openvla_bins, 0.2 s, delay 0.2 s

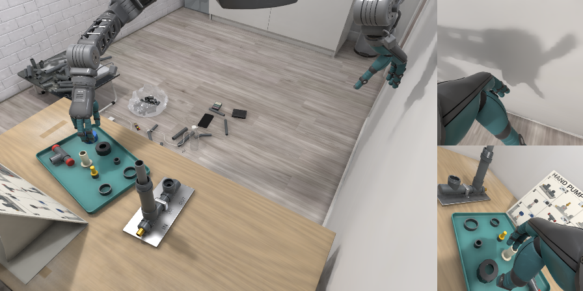R -393 -48 955, -3 72 69, -4 69 -72, 60, tips 15 9 125, 24 84 125, 7 84 126, -10 40 66. L 428 -166 822, -11 69 71, -97 9 -24, 96, tips 15 12 123, 21 -106 124, 4 -106 125, -13 -107 122. Base. Camera 766, 5 -70 -71

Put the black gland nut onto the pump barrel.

128 132 132 129 126 126 160 128 128 128 128 128 128 128 128 128 128 128 128 128 128 128 128 128 128 255 128 128 128 128 128 128 128 128 128 128 128 128 128 128 128
